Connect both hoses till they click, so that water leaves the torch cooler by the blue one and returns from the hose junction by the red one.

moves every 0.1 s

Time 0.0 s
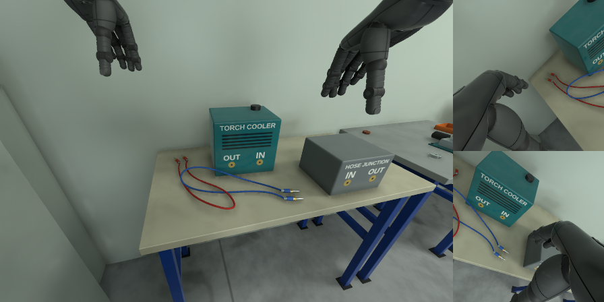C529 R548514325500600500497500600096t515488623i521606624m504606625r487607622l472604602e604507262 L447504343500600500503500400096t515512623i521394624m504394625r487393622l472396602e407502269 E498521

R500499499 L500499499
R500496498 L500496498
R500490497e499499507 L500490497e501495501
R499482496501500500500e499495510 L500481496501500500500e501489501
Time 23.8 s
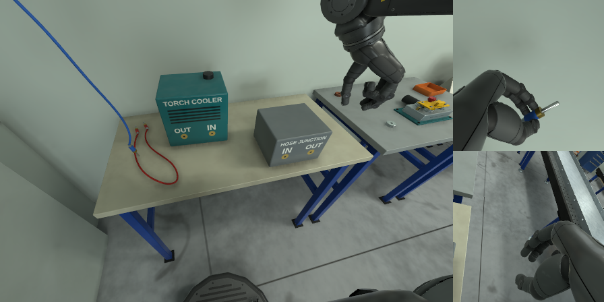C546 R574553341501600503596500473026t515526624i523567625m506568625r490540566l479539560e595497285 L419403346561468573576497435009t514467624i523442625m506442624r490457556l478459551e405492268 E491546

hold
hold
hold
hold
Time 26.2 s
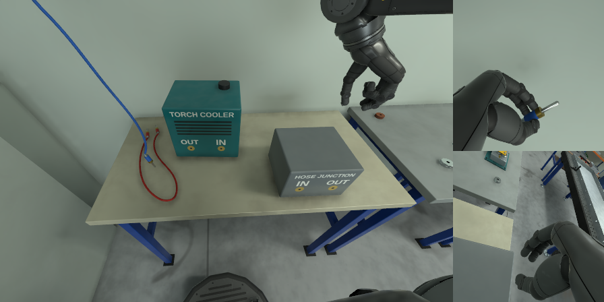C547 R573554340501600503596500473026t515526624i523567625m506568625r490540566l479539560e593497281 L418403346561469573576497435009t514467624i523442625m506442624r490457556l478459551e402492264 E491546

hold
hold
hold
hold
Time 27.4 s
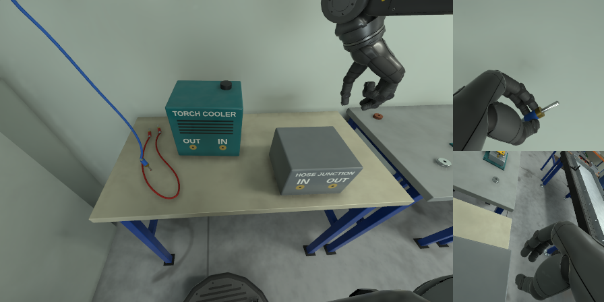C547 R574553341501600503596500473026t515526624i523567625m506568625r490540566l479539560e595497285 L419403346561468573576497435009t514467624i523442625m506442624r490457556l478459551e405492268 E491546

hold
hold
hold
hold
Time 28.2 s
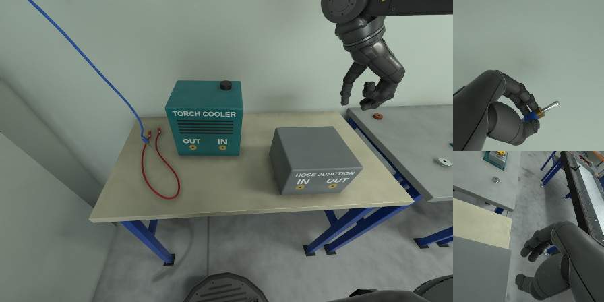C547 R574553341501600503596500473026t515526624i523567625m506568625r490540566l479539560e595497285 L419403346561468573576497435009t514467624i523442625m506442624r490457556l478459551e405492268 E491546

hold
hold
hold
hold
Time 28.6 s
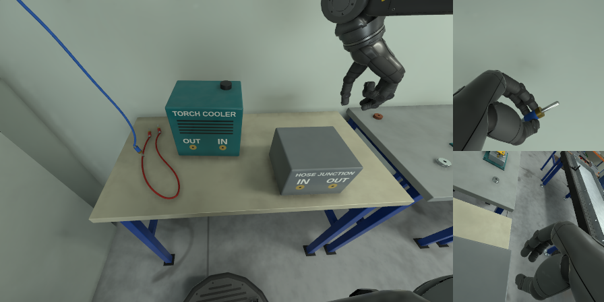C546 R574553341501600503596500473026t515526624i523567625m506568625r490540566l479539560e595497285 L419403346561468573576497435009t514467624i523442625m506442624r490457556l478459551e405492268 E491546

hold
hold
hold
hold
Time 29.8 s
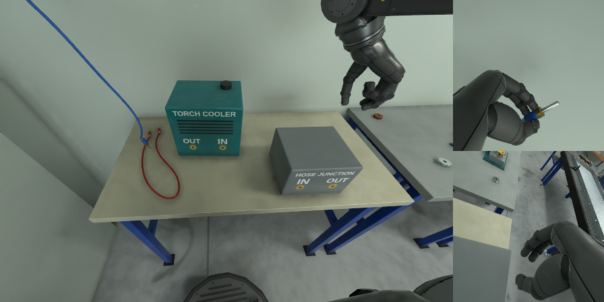C547 R574553341501600503596500473026t515526624i523567625m506568625r490540566l479539560e596497285 L420403346561468572576497435009t514467624i523442625m506442624r490457556l478459551e405492268 E491546

L540500495498502501500
L549500494498502502500
L555501494499503502500
L555501495499503502500
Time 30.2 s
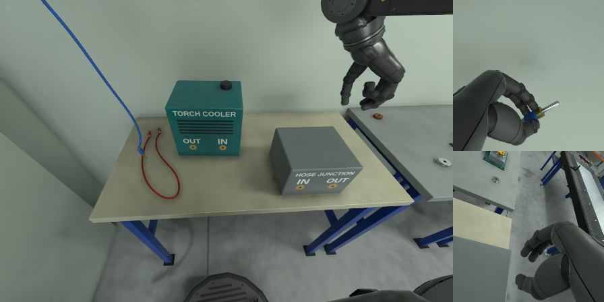C546 R574553341501600503596500473026t515526624i523567625m506568625r490540566l479539560e595497285 L439404345564472571574497432009t514467624i523442625m506442624r490457556l478459551e410490269 E491546

L553502496499503502500
L554502496499503502500
L553503497
L553503497500502501500
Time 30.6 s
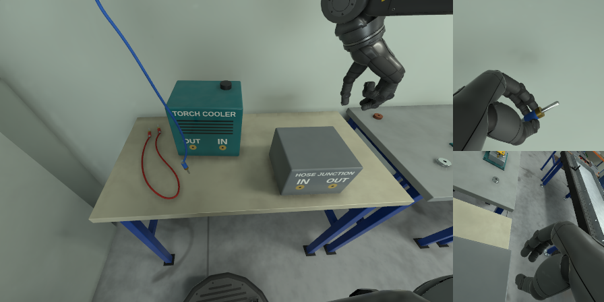C546 R574553341501600503596500473026t515526624i523567625m506568625r490540566l479539560e595497285 L462405344567474569571498430009t514467624i523442625m506442624r490457556l478459551e419487271 E491546

L552504498501502501500
L552505499501502501500
L552506498501502501500t501480493m500508497
L551507497501501501500
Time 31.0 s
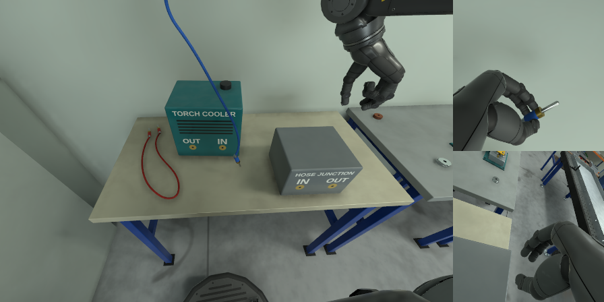C547 R574553341501600503596500473026t515526624i523567625m506568625r490540566l479539560e595497285 L485408343570475567569500428009t514467624i523442625m506442624r490457556l478459551e430485272 E491546

L550510495501501501500
L548514491501502501500
L541521483499503500500
L531527476496504500500e501504506
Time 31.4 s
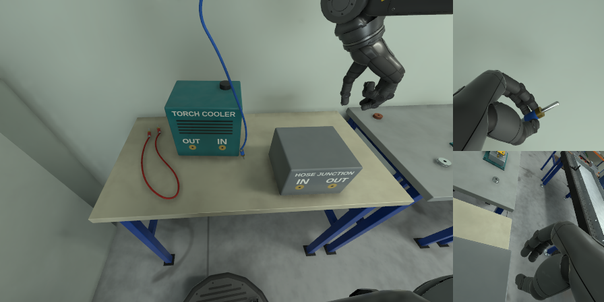C547 R573553341501600503596500473026t515526624i523567625m506568625r490540566l479539560e595497285 L506414340572475565567501426009t514467624i523442625m507441625r490457556l478459551e438485273 E491546

L515531469494505501500
L501534464492506501500
L491534462492507501500
L485534462492509501500
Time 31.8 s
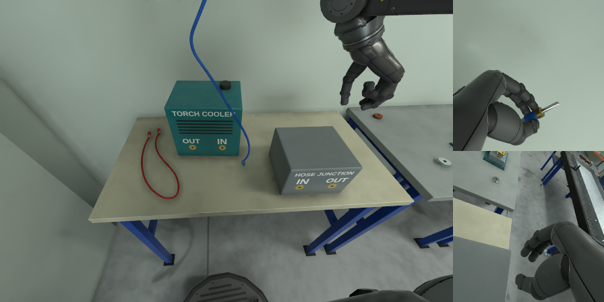C546 R573553341501600503596500473026t515526624i523567625m506568625r490540566l479539560e595497285 L509429326577482561561493421009t514467624i523443625m507441625r490457556l478459551e429487275 E491546

L482534464492511501500
R498501499 L479535466492513501500
R491509499503499498500 L475536470493514500500
R483520498507499496500 L471536474494514499500
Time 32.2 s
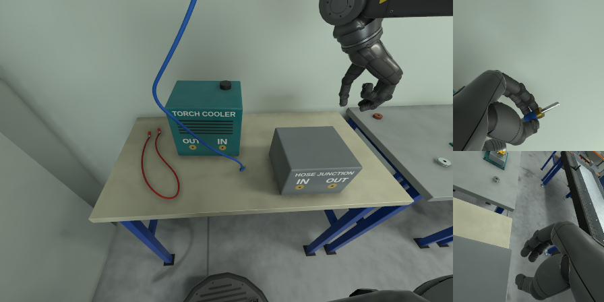C546 R573554341501600504596500473026t515526624i523567625m506568625r490540566l479539560e595497286 L503442313585488551549486414009t514467624i523443625m507441625r490457556l478459551e412495277 E491546

R475531498510499494500 L466536480495513498500m499509495
R470539499513499493500 L463536485496511497500
R467543499513499493500 L461536491497509497500
R465544498512500495500e464503526 L460537495497508497500
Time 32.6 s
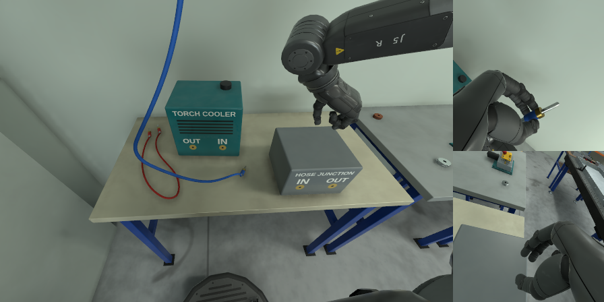C546 R563568341510598520596495474026t515526624i523567625m506568625r490540566l479539560e587498293 L489458304592487537534479408009t514467624i523443625m506441624r490457556l478459551e394511279 E491546

R463542497509502497500 L459536498496506498500
R460539495506504499500 L460536500496505499500
R458535494503506501500 L461536503495504500500
R456532492500508503500 L462535505494503501500
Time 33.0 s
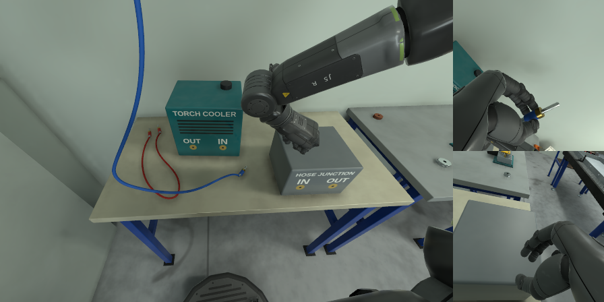C546 R547586340515594530595494470026t515526624i523567625m506568625r490540566l479539560e570502305 L473474304594486530526473407009t514467624i523443625m506441624r490457556l478459551e378531272 E491546

R455530491497509505500 L466531505495502501500
R455529491494510506500 L472528505495502502500
R457529492491511507500e476534521 L480521504496502502500
R461529493490511509500e486543522 L487513503497501501500t503481493m499509496
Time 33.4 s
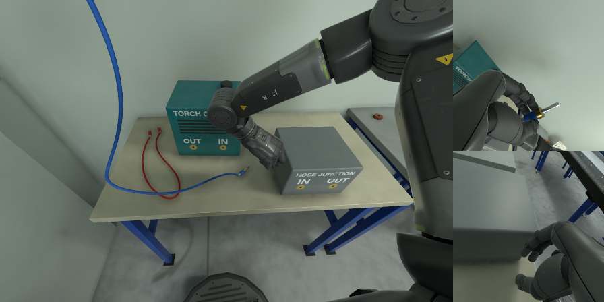C546 R526600337513597521589498455026t515526624i523567625m506568625r490540566l479539560e556514314 L458488307596490528523466409009t513467624i523443625m506441624r490457556l478459551e369544262 E491546

R469530496490511509500e492547520 L494506502
R476529499490510508500 L500501500
R483524500492507506500
R489517500494505504500
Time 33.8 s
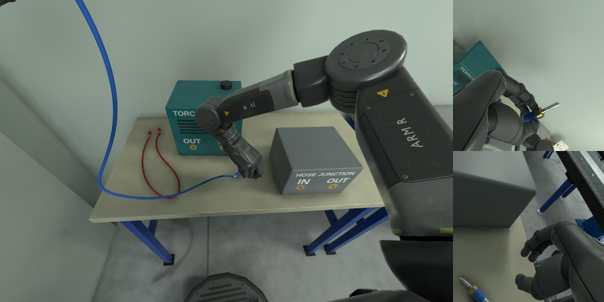C547 R514613335504600506582500443026t515526624i523567625m506568625r490540566l479539560e552530320 L456490307596491528523464409009t514467624i523443625m506441624r490457556l478459551e368546260 E491546

R495509500
hold
hold
R502499499500500501500
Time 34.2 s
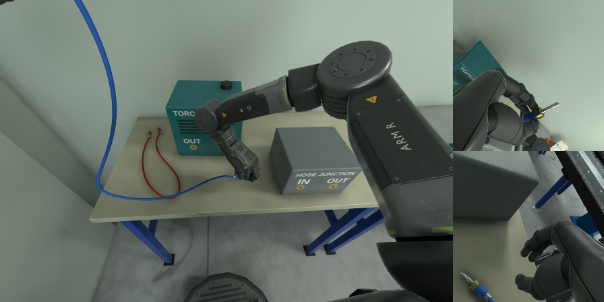C546 R512615335503600503581499441026t515526624i523567625m506568625r490540566l479539560e551532321 L456490307596491528523464409009t514467624i523443625m506441624r490457556l478459551e368546260 E491546

hold
hold
R502500500 L502499500
L503499500
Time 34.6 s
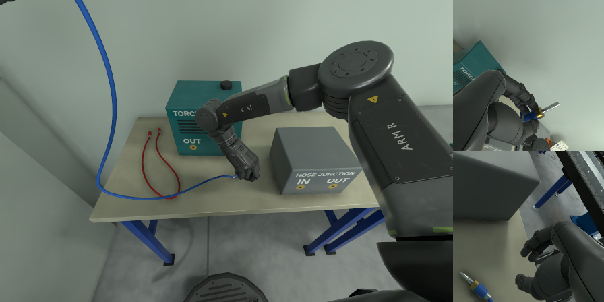C546 R512615335502600503581500441026t515526624i523567625m506568625r490540566l479539560e551533321 L456490307596491528523464409009t514467624i523443625m506441624r490457556l478459551e368546260 E491546

hold
R502499499 L502499499
hold
hold
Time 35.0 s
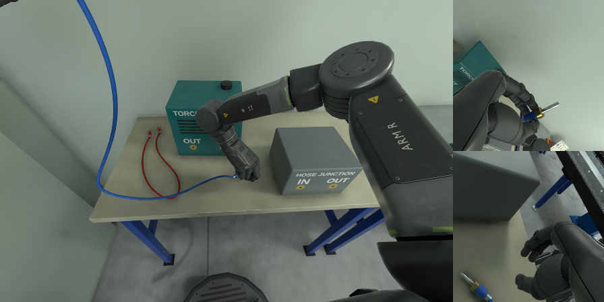C547 R513615335502600503581500441026t515526624i523567625m506568625r490540566l479539560e552533321 L456490308596491528523464409009t514467624i523443625m506441624r490457556l478459551e368546260 E491546

R499502503503502498500t500501500i500499500m500499500
R497506507506504496500
R495511511509506495500
R494513514511508494500e483512501
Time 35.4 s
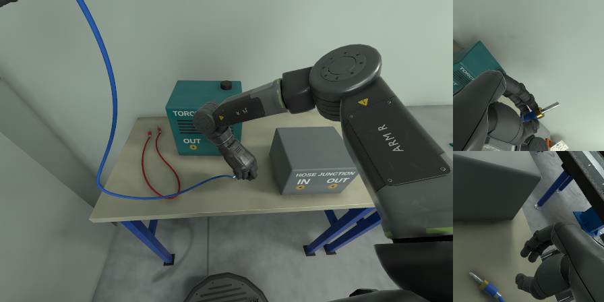C546 R511618339507599510578501437025t515527624i523567625m506567625r490540566l479539560e547534321 L456490308596491528523464409009t514467624i523443625m506441624r490457556l478459551e368546260 E491546

R493514515512508493500e482519502
R493515515512508492500e479520500
R494517514511508493500
R495518511510507494500
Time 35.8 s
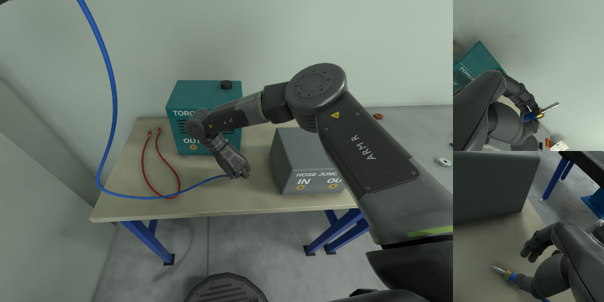C547 R509623345519596523571503429024t515527624i523566625m506567625r490540566l479539560e539542321 L456490307596491528523464409009t514467624i523443625m506441624r490457556l478459551e368546260 E491546

R497519506506504496500e488521499
R500518502503501499500e497522501
R502515500e501517501
R502510500
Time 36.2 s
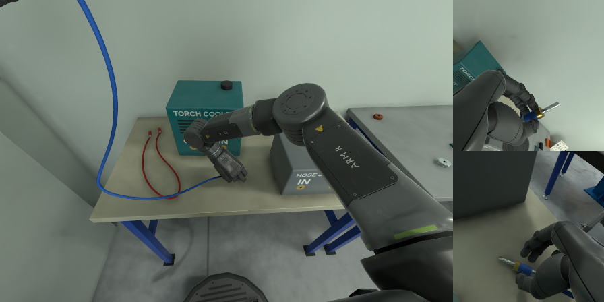C546 R508632348524593529567505426024t515527624i523566625m506567625r490540566l479539560e536550321 L456490308596491528523464409009t514467624i523443625m506441624r490457556l478459551e368546260 E491546

R500505499
R500501499
hold
hold
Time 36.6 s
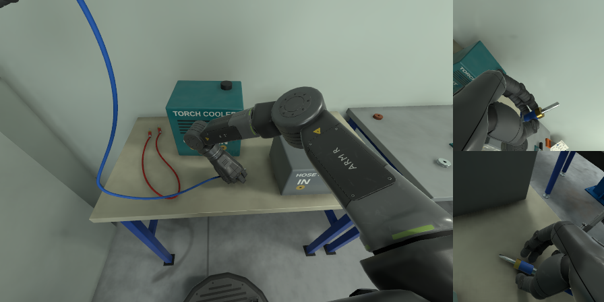C546 R508634348524593529567505426024t515527624i523566625m506567625r490540566l479539560e536551321 L456490308596491528523464409009t514467624i523443625m506441624r490457556l478459551e368546260 E491546

R505499496499500501500t500503500i500498500m500498500
R509499491497500502500t501506499
R513499487495500504500t502520494i499491498m500492497r500500498l500500498
R516499485493500506500t504532487i498484495m499485494r500500497l501500497
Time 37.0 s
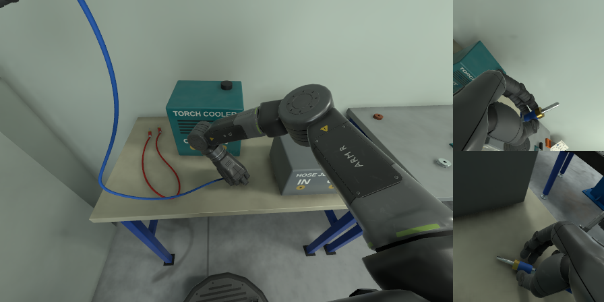C547 R511634345522594525567504426013t516535623i523563625m506563624r490540566l478539559e541550322 L456490308596491528523464409009t514467624i523443625m506441624r490457556l478459551e368546260 E491546

R517499486490500508500t503528487i498485495m499486494r500500497
R516500487488500509500t499490503i501503501m500502502r500500502l500500502 Lt504480493i499510496m500508497
R513502490488500509500t498488503r500500502l500500502
R511503492490500508500t498487503i501504501m501502501
